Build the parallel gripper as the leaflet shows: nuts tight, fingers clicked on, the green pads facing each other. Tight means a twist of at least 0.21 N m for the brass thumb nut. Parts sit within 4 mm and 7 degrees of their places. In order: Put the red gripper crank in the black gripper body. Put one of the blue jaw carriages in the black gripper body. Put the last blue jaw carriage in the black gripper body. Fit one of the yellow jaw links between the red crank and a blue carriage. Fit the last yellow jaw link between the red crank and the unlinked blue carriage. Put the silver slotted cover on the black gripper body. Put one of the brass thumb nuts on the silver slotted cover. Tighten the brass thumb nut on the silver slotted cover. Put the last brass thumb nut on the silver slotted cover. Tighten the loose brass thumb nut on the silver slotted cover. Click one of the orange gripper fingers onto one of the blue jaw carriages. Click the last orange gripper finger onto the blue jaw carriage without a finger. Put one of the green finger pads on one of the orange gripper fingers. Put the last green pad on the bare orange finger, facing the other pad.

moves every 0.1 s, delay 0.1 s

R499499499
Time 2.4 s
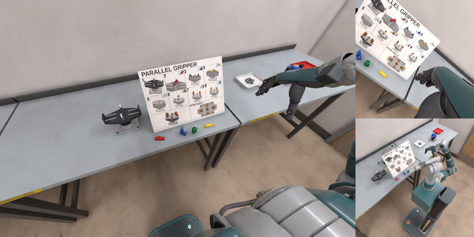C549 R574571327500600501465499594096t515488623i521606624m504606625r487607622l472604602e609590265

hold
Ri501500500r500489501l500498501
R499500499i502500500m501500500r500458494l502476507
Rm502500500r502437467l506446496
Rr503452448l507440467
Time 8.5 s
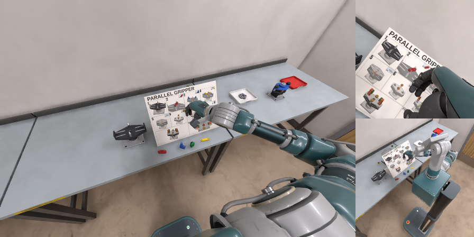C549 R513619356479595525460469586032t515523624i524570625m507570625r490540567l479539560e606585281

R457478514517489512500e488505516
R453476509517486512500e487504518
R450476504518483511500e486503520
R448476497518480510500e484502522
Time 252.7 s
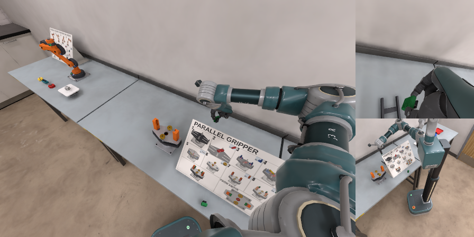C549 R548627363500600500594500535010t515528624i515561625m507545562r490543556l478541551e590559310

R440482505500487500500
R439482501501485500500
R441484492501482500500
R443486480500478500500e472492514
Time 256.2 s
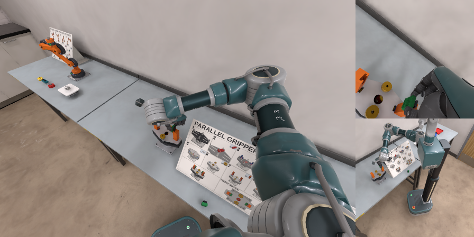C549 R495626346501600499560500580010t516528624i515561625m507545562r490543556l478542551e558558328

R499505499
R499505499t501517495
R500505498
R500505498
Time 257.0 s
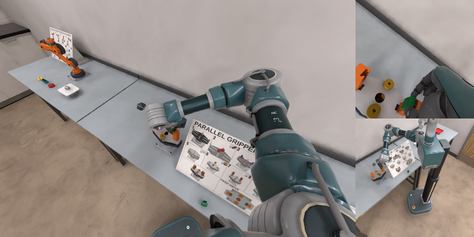C549 R495631346501600500560500580010t516528624i515561625m507545562r490543556l478542551e558560328

R499505498
Rt500517495
hold
hold
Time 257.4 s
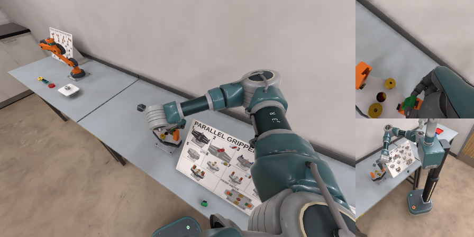C549 R495632346501600500560500580010t516528624i515562625m507545562r490543556l478542551e558561328

R499500499
hold
hold
R500500498
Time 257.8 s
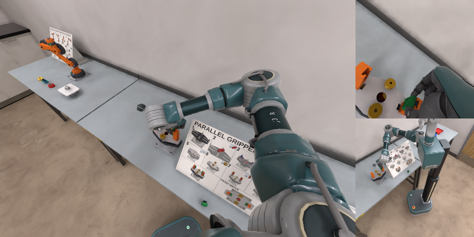C549 R495632347501600500560500580010t515528624i515562625m507545562r490543556l478542551e558561328

R499499499
hold
R499500499
hold
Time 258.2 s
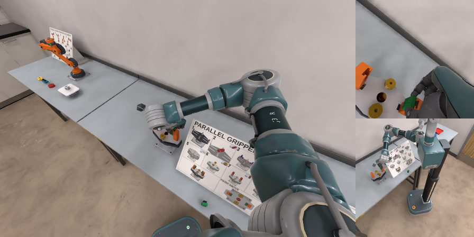C549 R495632347501600500560500580010t515528624i515562625m507545562r490543556l478542551e557561328

Rt501515496i502486495
Rt500506499i501494499
Rt500499500i500501500
Rt500499500i500501500
Rt500498500i500501500
Rt500498500i500502500
Rt500496500i500505500m500500501
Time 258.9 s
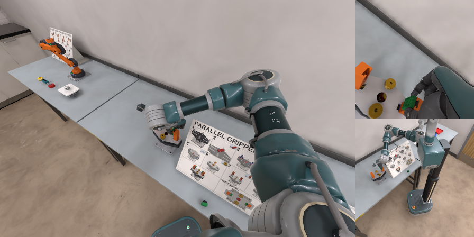C549 R495632347501600500560500580013t515526624i515564626m507545562r490543556l478542551e557561328

Rt500492500i500510500m500500502r500499502l500499501
Rt500495500m500498507r500498506l500498503
Rm500499508r500499504l501499505
Rm499499508r500498506l501499503
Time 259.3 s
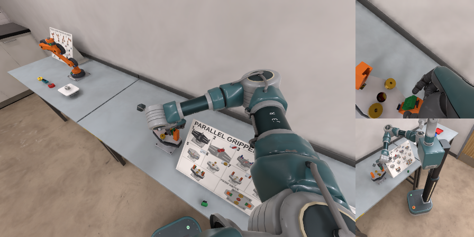C549 R495632346501600499560500580024t515520624i515573626m507544565r490542558l478541552e558561328

Rr500499505l501498503
Rm500500503l501498503
Rr500500502l500499504
Rm500500501l500500502
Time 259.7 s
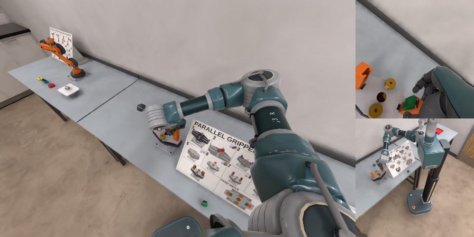C549 R495632346501600499560500580024t515519624i515575626m506543573r490540565l479539557e557561328

R500500498r500500501
Rl501501501
R501490498
R501476497500501500500
R503478481500505500500e498482501
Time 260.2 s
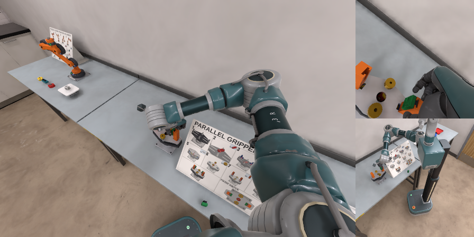C549 R495631346501600499560500580024t515519624i515575626m506543574r490540566l479539560e558560328

R507493459500511500500e491480504
R511512445500516500500
R515524442500519499500
R519530442499522499500
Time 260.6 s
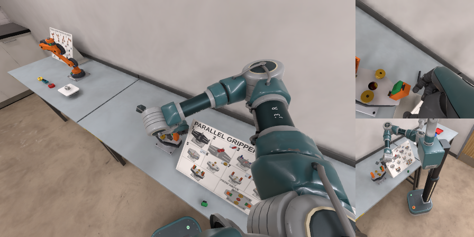C549 R498627334500600500570500571024t515519624i515575626m506543574r490540566l479539560e556555329

R523529443499524499500e471487506
R526526444500527500500e474487505
R529522446500530499500
R532524444498532499500
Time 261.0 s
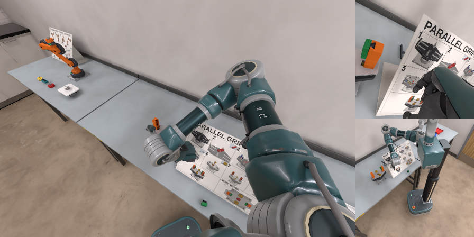C549 R504637314500600501587500550024t515519624i515575626m506543574r490540566l479539560e546556330

R535523447499532499500
R533521449499531500500
R529518452499530500500
R524517459499526500500
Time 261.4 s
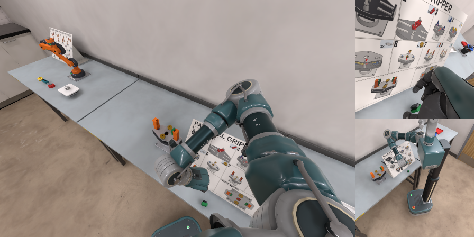C549 R519648289500600501600500503024t515519624i515575626m506543574r490540566l479539560e553571328

R520518466499521499500
R514519477500514499500
R508519487500508500500
R502513495
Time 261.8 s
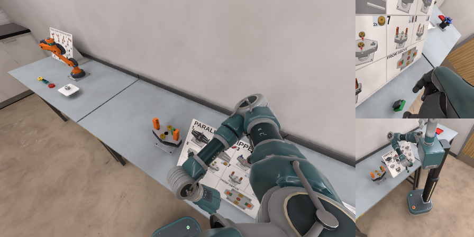C549 R527656276501600500596499473024t515519624i515575626m506543574r490540566l479539560e561581323

R500505498
hold
hold
R499508499
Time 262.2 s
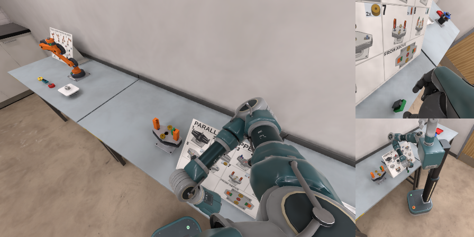C549 R528659275500600500596500470024t515519624i515575626m506543574r490540566l479539560e562582322

R498516499500501500500
R498520499
R498518499
R499515499
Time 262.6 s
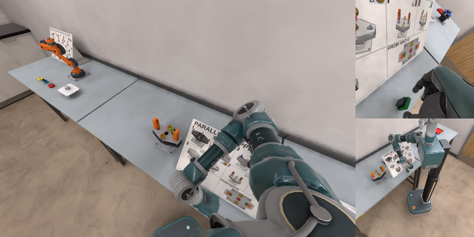C549 R528665275500600500595500469024t515519624i515575626m506543574r490540566l479539560e561585321

R500512499
R500507499
hold
hold
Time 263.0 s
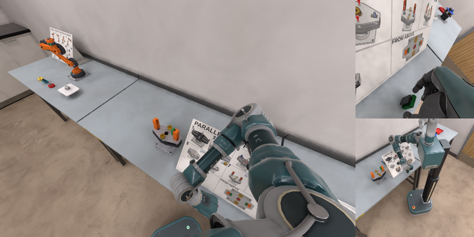C549 R528670275500600500595500470024t515519624i515575626m506543574r490540566l479539560e560588320

hold
Rt500505500i500494500
hold
Ri500494499
Rt500503500i500494499
Rt500503500i500495500
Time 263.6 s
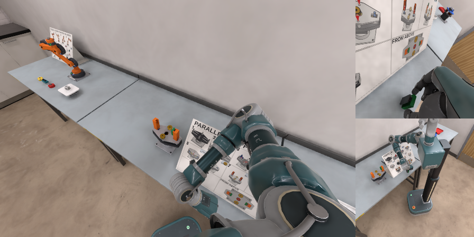C549 R528670275500600500595500470017t515524624i515569625m506543574r490540566l479539560e560588320

Rt500504500
Rt500504500i500496500
Rt500504500i500495500
Rt500502499i500497499
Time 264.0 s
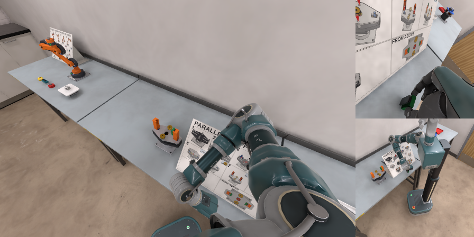C549 R528670275500600500595500470011t515527624i515564626m506543574r490540566l479539560e560588320

Rt501509498i501491497m500500498r500500498l500500498
Rt501515496i502485495m500500497r500500497
Rt501517495i502484495m500500497r500500497l500500497
Rt502517495i503484495m500500497r500500497
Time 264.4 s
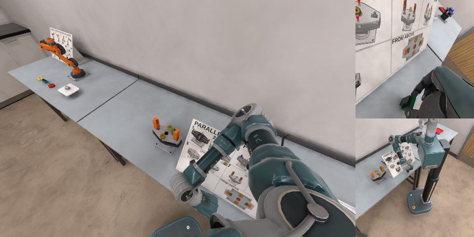C549 R528670275500600500595500470010t515528624i515562625m506544572r490540565l479539558e560588320

Rt502517495m500500497r500500497l501501498
Rm500500497r500500497l501501498
Rm500500497r500500497l500501498
hold
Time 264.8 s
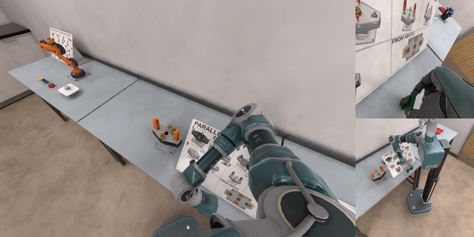C549 R528670275500600500595500470009t515529624i516562625m506544569r490540561l479540555e560588320

Rm500500497r500501497l500500498
hold
Rm500500497l500501498
hold
Rm500501498r499501499l500501498
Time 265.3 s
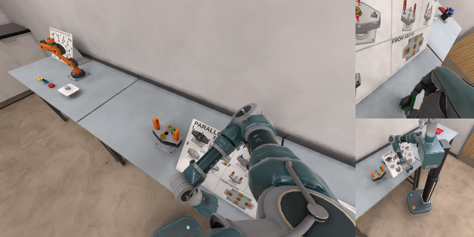C549 R528670275500600500595500470009t515529624i516562625m506544564r490541557l478541552e560588320

hold
hold
R498487500500499500500r500501499
R495473503500496500500
R483465514500487500500
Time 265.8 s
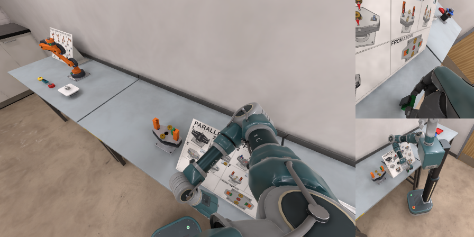C549 R527666275500600500596500471010t515529624i516562625m506545563r490542556l478542551e560587321

R470466525500478500500
R459468533501472500500
R457471536501469500500
R458472538501469500500e458460514
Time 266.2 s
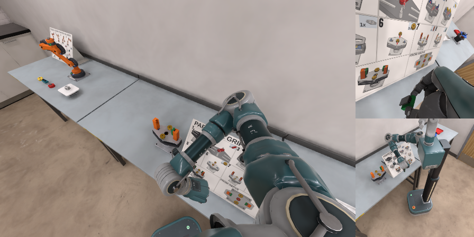C549 R517654284500600500600500496010t515529624i516562625m506545563r490543556l478542551e550579326

R460472539501470500500e462451512
R462472542501473500500
R464473544500475500500
R468474547500478500500
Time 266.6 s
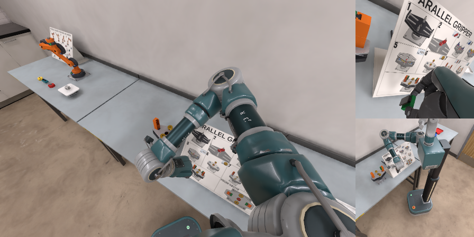C549 R500641303500600500591500541010t515529624i516562625m506545563r490543556l478542551e536562331

R470474549501481500500
R473475551501484500500
R475475553501485500500
R478476554501487501500
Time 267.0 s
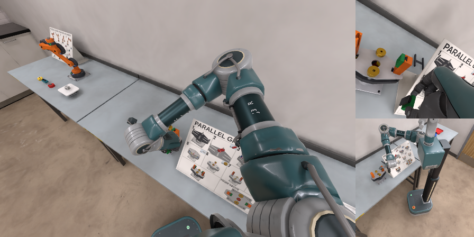C549 R488631324501600499578500563010t515529624i516562625m506545563r490543556l478542551e536549331

R480476554501489501500
R481478552501490501500
R482481548501491500500e498486498
R485485541501492500500
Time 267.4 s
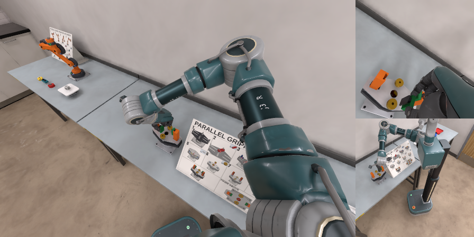C549 R481621347500600499567500574010t515529624i516562625m506545563r490543556l478542551e538541330

R487490534501493500500e498500500
R491500523e499510502
R494507514501497501500t503517495e498511502
R497507505
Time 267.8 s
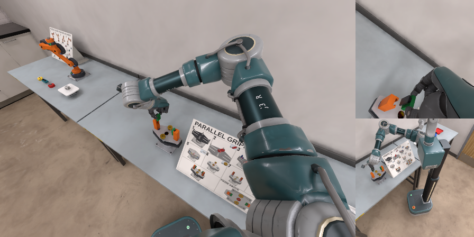C549 R477619360501600499561500579010t515529624i516562625m506545563r490543556l478542551e537541330

hold
R500500498500500500500
hold
hold
hold
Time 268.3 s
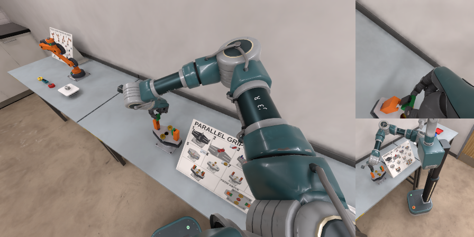C549 R476621361500600500560500580010t516529624i516562625m506545563r490543556l478542551e537542330

R498502498
R498504497500499500500
R497505496500498500500
R498503497
R499502498
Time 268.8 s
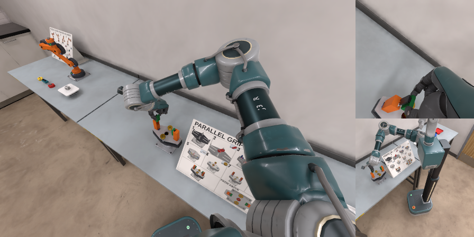C549 R476622360500600500559500581010t516529624i516562625m506545563r490543556l478542551e536543330

R500502498
R500502498
R499502498
R499502499
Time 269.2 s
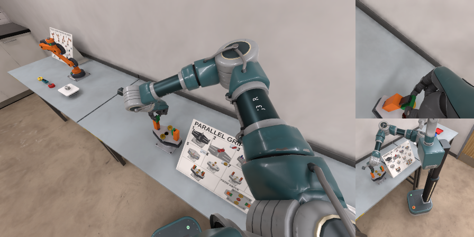C549 R476623360500600500559500581010t516529624i516562625m506545563r490543556l478542551e536543331

hold
R499500499
hold
hold
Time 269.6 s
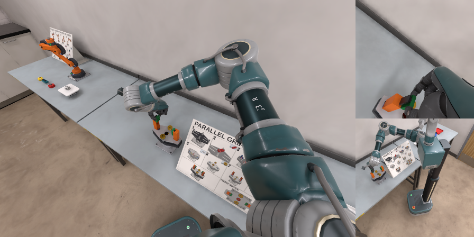C549 R475623360500600500559500581010t516529624i516562625m506545563r490543556l478542551e536543331

R500500498
hold
hold
R499501499
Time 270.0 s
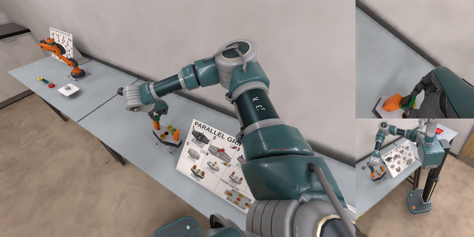C549 R475623360500600500559500581010t516529624i516562625m506545563r490543556l478542551e536543331

R499503498
R499505498
R500507498
R499499499
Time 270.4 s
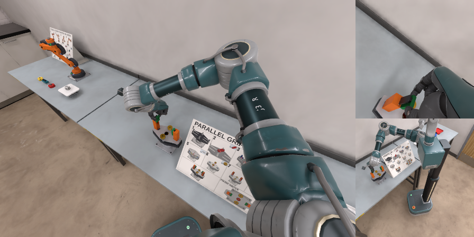C549 R475623360500600500559500581009t516529624i516562625m506545563r490543556l478542551e536544331

hold
hold
hold
hold
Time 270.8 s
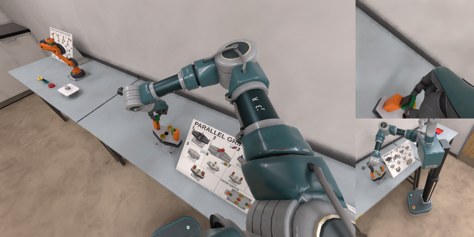C549 R475623360500600500559500581010t516529624i516562625m506545563r490543556l478542551e536543331

hold
R501500498501500500500
hold
hold
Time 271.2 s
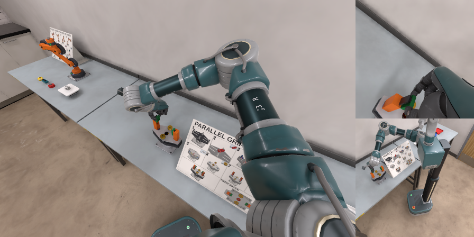C549 R476623360500600500559500581010t516529624i516562625m506545563r490543556l478542551e536543331

R500499498500500501500
hold
hold
R499500499
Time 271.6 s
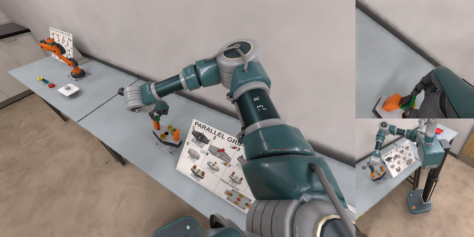C549 R476623360499600501559500581010t516529624i516562625m506545563r490543556l478542551e537543330

R499502499
R499504499
R500506498
R500507498
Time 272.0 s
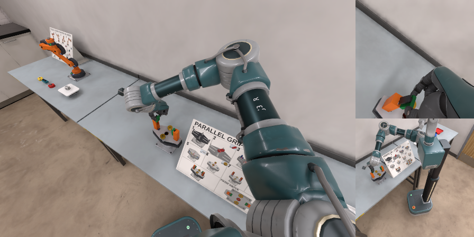C549 R476623360499600501559500581010t516529624i516562625m506545563r490543556l478542551e537543331

R499500499
hold
hold
hold
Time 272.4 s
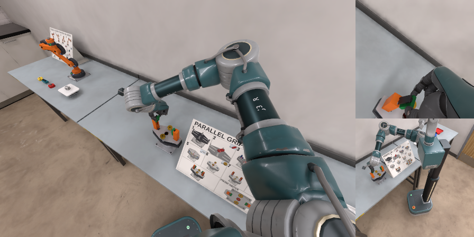C549 R476623360499600501559500581009t516529624i516562625m506545563r490543556l478542551e537544331

hold
hold
hold
R500499498
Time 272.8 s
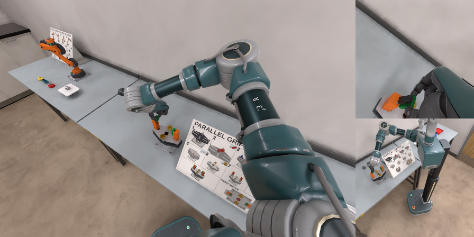C549 R476623360499600501559500581009t516529624i516563625m506545563r490543556l478542551e537544331

R500497498500500499500
R498496499498500495500
R496497501496500492500
R494497502495499489500
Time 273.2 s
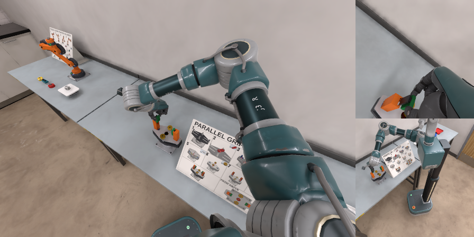C549 R476622360501600499559500581009t516529624i516563625m506545563r490543556l478542551e536543331

R494497501494499487500
R494498500494499487500
R495498500494500488500
R496499500496500490500
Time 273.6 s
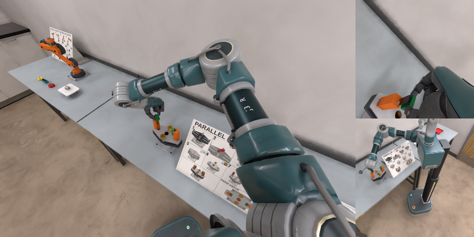C549 R474621361518598491558497582009t516529624i516563625m506545563r490543556l478542551e526543330

R497499500497500493500
hold
hold
R500499499
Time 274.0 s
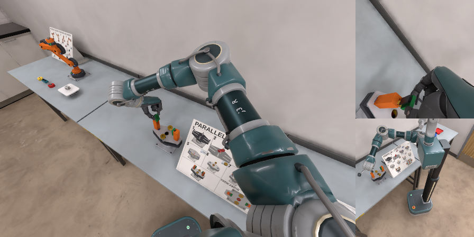C549 R474621361527595485558496582009t516529624i516563625m506545563r490543556l478542551e520544329

hold
hold
hold
R501500498503499504500
R503500497505499508500
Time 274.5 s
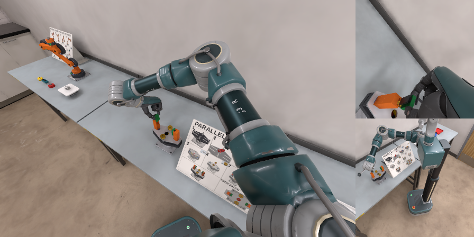C549 R474621361527595486558496582009t516529624i516563625m506545563r490543556l478542551e520544329

R505500496506499511500
R504500496506500511500
R503501496505500510500
R502501497505500509500
